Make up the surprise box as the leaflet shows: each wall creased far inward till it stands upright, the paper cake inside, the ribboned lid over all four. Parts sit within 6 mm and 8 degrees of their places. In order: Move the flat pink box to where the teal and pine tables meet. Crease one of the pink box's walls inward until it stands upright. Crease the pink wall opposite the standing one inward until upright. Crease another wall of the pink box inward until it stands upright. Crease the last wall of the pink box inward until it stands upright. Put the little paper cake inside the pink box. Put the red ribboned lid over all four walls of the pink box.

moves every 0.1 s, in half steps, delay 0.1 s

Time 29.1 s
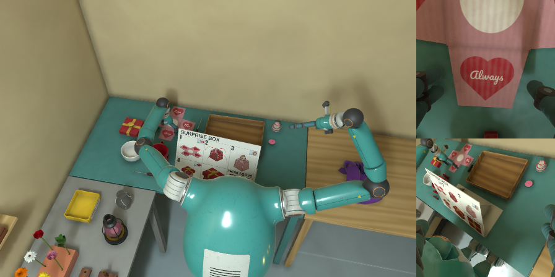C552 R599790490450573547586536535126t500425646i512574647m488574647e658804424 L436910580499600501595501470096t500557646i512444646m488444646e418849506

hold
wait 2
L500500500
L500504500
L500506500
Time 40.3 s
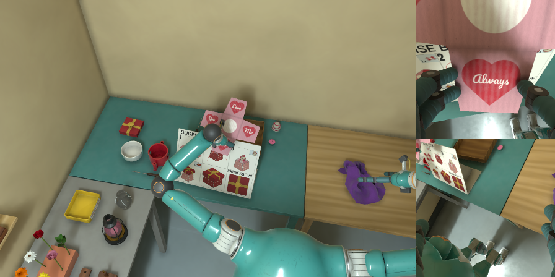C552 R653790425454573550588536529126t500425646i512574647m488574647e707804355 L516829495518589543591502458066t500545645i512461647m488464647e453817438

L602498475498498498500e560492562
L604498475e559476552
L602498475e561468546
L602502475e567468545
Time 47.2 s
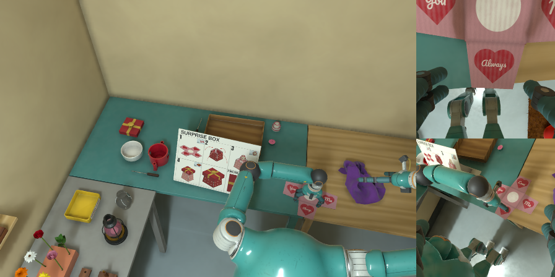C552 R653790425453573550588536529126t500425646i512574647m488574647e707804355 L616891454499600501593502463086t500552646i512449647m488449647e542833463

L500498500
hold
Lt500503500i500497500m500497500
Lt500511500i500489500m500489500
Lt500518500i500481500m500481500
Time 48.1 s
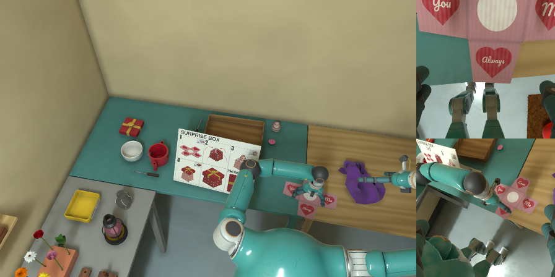C552 R653790425453573550588536529126t500425646i512574647m488574647e707804355 L616890454498600501593502463126t500574646i512427647m488427647e542833463

hold
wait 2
Li500502499m500503500
Li500512503m500513503
Li500523506m500523506
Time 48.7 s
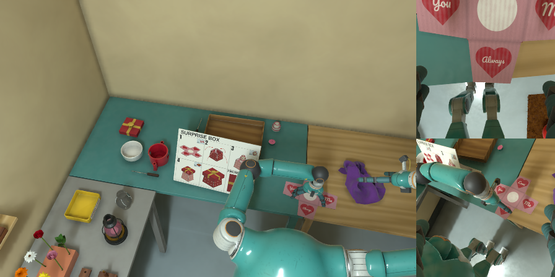C552 R653790425453573550588536529126t500425646i512574647m488574647e707804355 L616890454498600501593502463126t500576646i512428647m488428647e542833463

Li500523505m500523505
Li500523503m500523503
Li500523501m500523501
Li500523499m500523499
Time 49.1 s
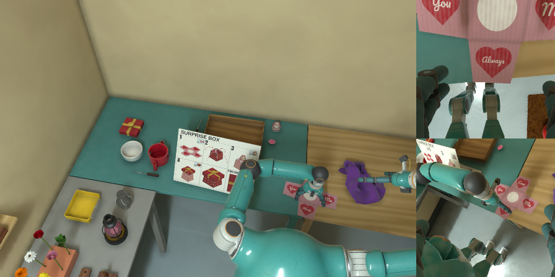C552 R653790425453573550588536529126t500425646i512574647m488574647e707804355 L616890454498600501593502463103t500575646i512455652m488455652e542833463

Li500523498m500523498
Li500522496m500522496
Li500522494m500522494
Li500521493m500521493
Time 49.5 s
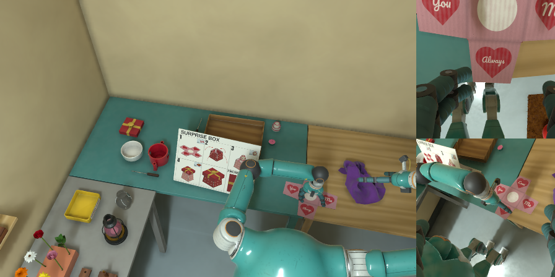C552 R653790425453573550588536529126t500425646i512574647m488574647e707804355 L616890454498600501593502463079t500576646i512479651m488479651e542833463

Li500520491m500520491
Ri500498499m500498499 Li500519490m500519490
Ri500491502m500491502 Li500517489m500517489
Ri500477506m500477506 Li500513490m500513490
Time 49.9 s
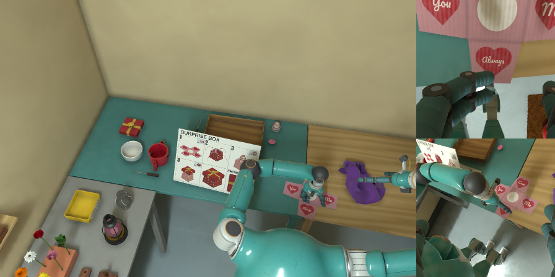C552 R653790425453573550588536529126t500425646i512572647m488572647e707804355 L616890454498600501593502463052t500576646i512507639m488507639e542833463

Ri500477505m500477505 Li500508492m500508492
Ri500477503m500477503 Li500505493m500505493
Ri500477501m500477501 Li500504493m500504493
Ri500477499m500477499 Li500503493m500503493
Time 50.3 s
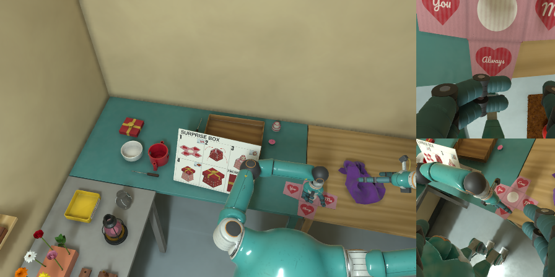C552 R653790425453573550588536529104t500425646i512546652m488546652e707804355 L616890454498600501593502463040t500575646i512518629m488518629e542833463

Ri500478498m500478498 Li500503493m500503493
Ri500478496m500478496 Li500502493m500502493
Ri500479494m500479494 Li500502493m500502493
Ri500479493m500479493 Li500502493m500501493
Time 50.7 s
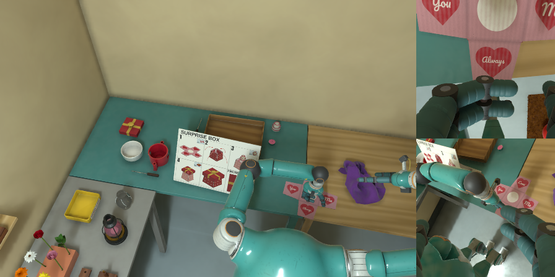C552 R653790425453573550588536529077t500425645i512519649m488519649e707804355 L616890454498600501593502463037t500575646i512521620m488521620e542833463

Ri500480491m500480491 Li500501493m500501493
Ri500481490m500481490 Li500501493m500501493
Ri500482489m500482489 Li500500493m500501493
Ri500485489m500485489 L498500504498500498500i500500493m500500493
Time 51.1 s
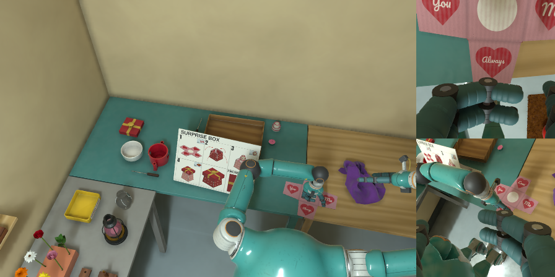C552 R653790425453573550588536529053t500425645i512494639m488494639e707804355 L616890454498600501593502463036t500576646i512523611m488523611e542833463

Ri500490490m500490490 L493498514498500496500i500500493m500500493e482490507
Ri500494492m500494492 L488498527499502490500i500500494m500499494e467476512
Ri500496493m500496493 L479494539499504486500i500499494m500499494e451466515
Ri500497493m500497493 L473490548499504482500i500499494m500499494e433458516
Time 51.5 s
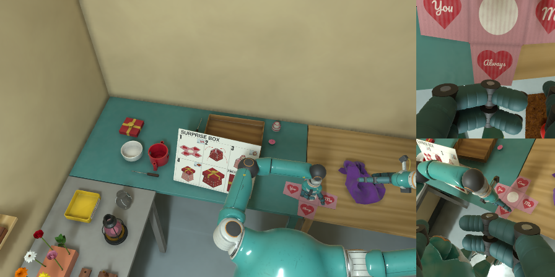C552 R653790425453573550588536529040t500425646i512482627m488482627e707804355 L614890458504600500592497462036t500576646i512523603m488522602e535829465

Ri500497493m500497493 L466486556499502478500e423452513
Ri500498493m500498493 L458482559500500474500e411446508
Ri500498493m500498493 L456476559500500472500e408448502
Ri500499493m500499493 L454472557500498470500e408452496
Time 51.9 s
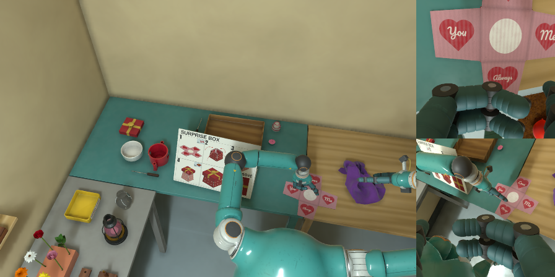C552 R653790425453573550588536529037t500425645i512479618m488479618e707804355 L607886470521598500590481461037t500576646i512522598m488522598e517818467

Ri500499493m500499493 L454472553502496470500e412458490
Ri500499493m500499493 L457470547504494474500e421460485
Ri500500493m500500493 L463472538503494478500e437466484
Ri500500493m500500493 L474478526503496484500e455478487
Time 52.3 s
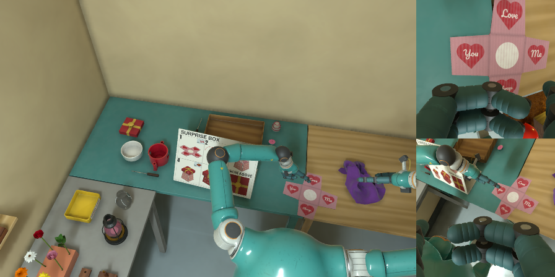C552 R653790425453573550588536529036t500425645i512477609m488477609e707804355 L598880481540592502586463464037t500576646i512522598m488522598e501809464

Ri500500493m500500493 L485488515501498490500e474490492
Ri500501493m500501493 Le490498497
Ri500501493m500501493 L500500502
Ri500501496m500501496
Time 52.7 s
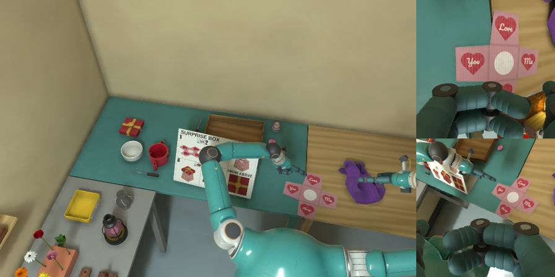C552 R653790425453573550588536529036t500425646i512478600m488478600e707804355 L596878484546589503584458465037t500576646i512522598m488522598e498809463

hold
hold
hold
R502504504
R503506510498502502500
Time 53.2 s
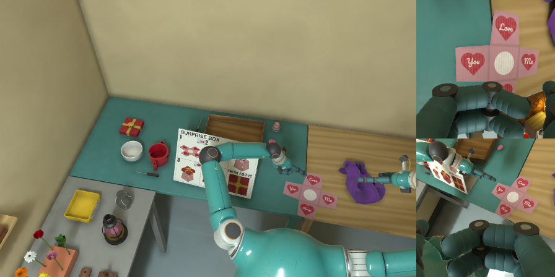C552 R653790425453573550588536529037t500425645i512478598m488478598e707804355 L596878484546589503584458465037t500576646i512522598m488522598e498808463

R503510514498504504500
R505512516498504504500
R507516520496504504500
R506520526496506504500e503506508
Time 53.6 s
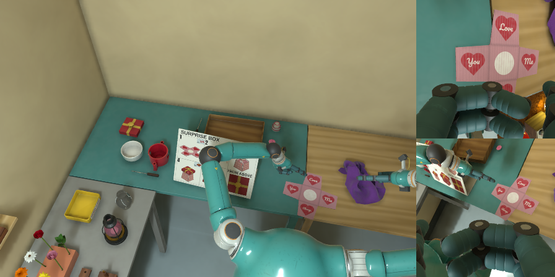C552 R654792428453573550588539527037t500425645i512478598m488478598e707805356 L596878484546589503584458465037t500576646i512522598m488522598e498808463

R508524531496506504500e503506510
R508526533496506506500e503508510
R510532537494508506500e503510510
R509534539494508506500e503508512
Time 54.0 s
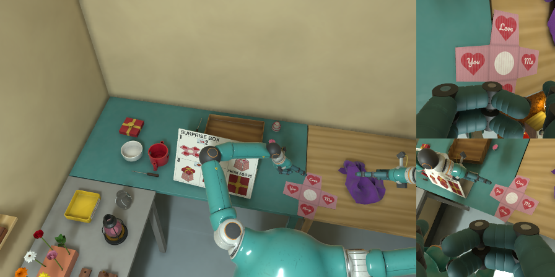C552 R655797434453573549588542522037t500425645i512478598m488478598e708806357 L596878484546589503584458465037t500576646i512522598m488522598e498808463

R509538541494508506500e503508512
R509544541494510506500e505514514
R507550543492510505500e505514516
R505550542492508505500e503510516
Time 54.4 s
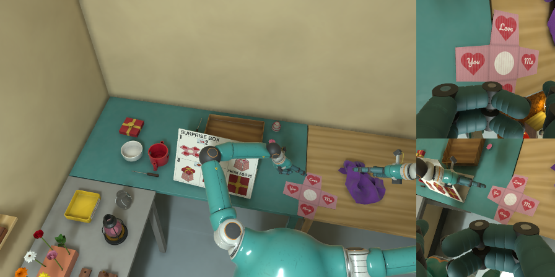C552 R657807443453574548587547513037t500425645i512478598m488478598e709808361 L596878484546589503584458465037t500576646i512522598m488522598e498808463

R505554542492508505500e503512518
R505560542492508503500e503512516
R503562540492508503500e501506516
R501564538490508503500e501504516
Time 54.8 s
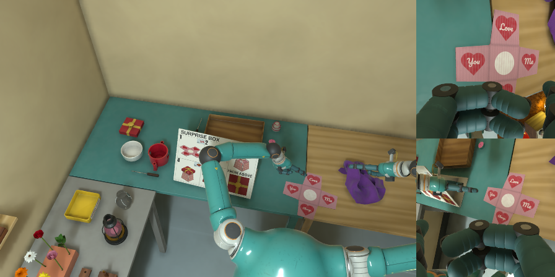C552 R658817451453575546586551506037t500425645i512478598m488478598e709810364 L596878484546589503584458465037t500576646i512522598m488522598e498808463

R500566536490508501500e501504518
R498568534492508501500e501506516
R498572530490506501500e499502518
R498570526490506499500e499502518
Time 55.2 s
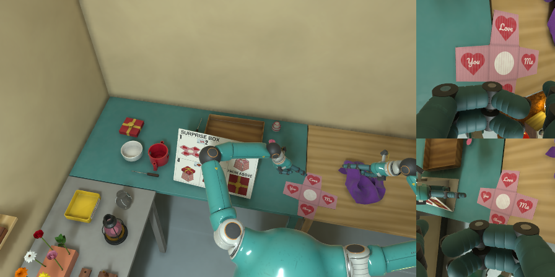C552 R658834460454578543585552496037t500425645i512478598m488478598e709812369 L596878484546589503584458465037t500576646i512522598m488522598e498808463

R499568522492506497500e499504518
R497568516492504497500e499502514
R497566514490504497500e497496518
R495564512490504497500e497498520
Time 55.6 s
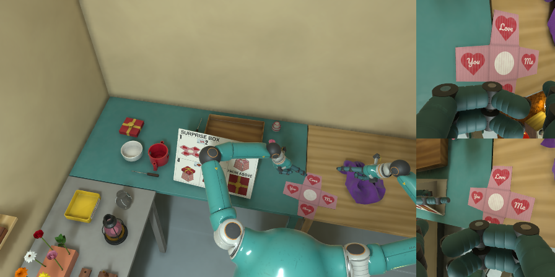C552 R658847464456581539586551491037t500425645i512478598m488478598e709812372 L596878484546589503584458465037t500576646i512522598m488522598e498808463

R497562508492504495500e497500518
R500558504494504496500e497498512
R500554502494502496500e497496512
R498550500494502498500e497496512
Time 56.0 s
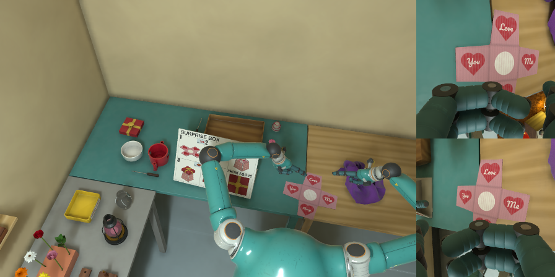C552 R657862466460585535587547485037t500425645i512478598m488478598e708812376 L596878484546589503584458465037t500576646i512522598m488522598e498808463

R500546498494502496500e497498512
R502542496494502496500e497498510
R502536496494502496500e497498510
R502530496e498496506
